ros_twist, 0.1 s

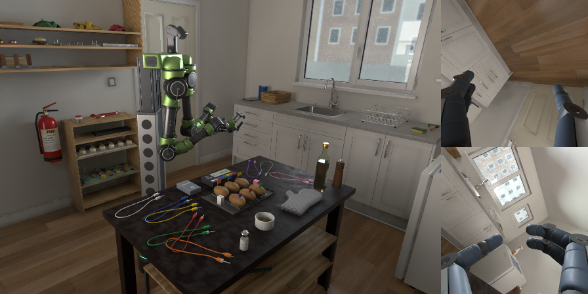R 487 33 1102, 77 57 29, 1 -47 88, 34, tips 0 -26 130, 12 25 131, -12 25 131. L 251 656 871, 29 58 -76, -89 -12 -44, 126, tips 0 75 145, 12 -74 147, -12 -74 147. Base. Camera 357 -1880 1549, -1 95 -32, 100 2 2

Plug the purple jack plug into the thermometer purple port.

right_twist: {linear: {x: 0.035, y: 0.063, z: -0.168}, angular: {x: -0.25, y: 0.54, z: 0.31}}
right_gripper: {position: 0.034}
right_thumb: {thumb_x: 0.000, thumb_y: 0.000, thumb_z: 0.000}
right_index: {index_x: 0.000, index_y: 0.000, index_z: 0.000}
right_middle: {middle_x: 0.000, middle_y: 0.000, middle_z: 0.000}
left_twist: {linear: {x: 0.000, y: 0.000, z: 0.000}, angular: {x: 0.00, y: 0.00, z: 0.00}}
left_gripper: {position: 0.126}
left_thumb: {thumb_x: 0.000, thumb_y: 0.000, thumb_z: 0.000}
left_index: {index_x: 0.000, index_y: 0.000, index_z: 0.000}
left_middle: {middle_x: 0.000, middle_y: 0.000, middle_z: 0.000}
cmd_vel: {linear: {x: 0.000, y: 0.000}, angular: {z: 0.00}}
